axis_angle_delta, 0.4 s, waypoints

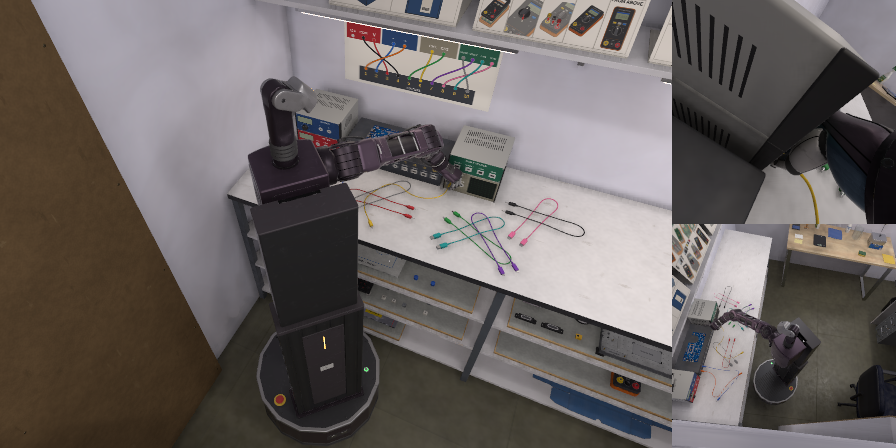R 266 -665 850, 14 -14 -98, -70 -71 0, 7, tips 11 27 105, 18 46 106, 0 46 106, -11 39 103, -23 40 92. Base. Camera -822 146 2125, 62 -19 -76, -33 -94 -3

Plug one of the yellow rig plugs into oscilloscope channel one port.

position: -0.2 0.2 0.0; rotation: -0.61 -0.76 -0.23 0.3; gripper: 2.8; thumb: 0.1 -1.2 -0.1; index: 0.1 1.7 -0.1; middle: 0.3 1.4 -0.1; ring: 0.1 2.1 0.0; little: 0.0 2.6 0.0
base: 0.0 0.0 0.0
